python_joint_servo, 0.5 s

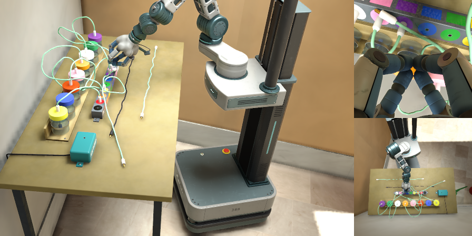R joints 68 -87 18 122 25 9 -32, 585 -149 135, 57 -25 -78, 68 68 27, 9, tips 0 -12 156, 12 0 155, 0 15 155, -13 0 155. Torso joints 581. Base. Camera 734 1453 1049, -23 -76 -61, -97 24 6
arm.servo_j([1.195, -1.516, 0.316, 2.126, 0.439, 0.156, -0.561])
arm.gripper.move(0.009)
arm.move_thumb(0.000, -0.012, 0.156)
arm.move_index(0.012, 0.000, 0.155)
arm.move_middle(0.000, 0.015, 0.155)
arm.move_ring(-0.013, 0.000, 0.155)
torso.move(0.581)
base.move(0.000, 0.000, 0.000)

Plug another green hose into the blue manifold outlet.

arm.servo_j([1.231, -1.503, 0.456, 2.159, 0.346, -0.094, -0.339])
arm.gripper.move(0.004)
arm.move_thumb(0.000, -0.009, 0.156)
arm.move_index(0.008, 0.000, 0.155)
arm.move_middle(0.000, 0.011, 0.155)
arm.move_ring(-0.009, 0.000, 0.155)
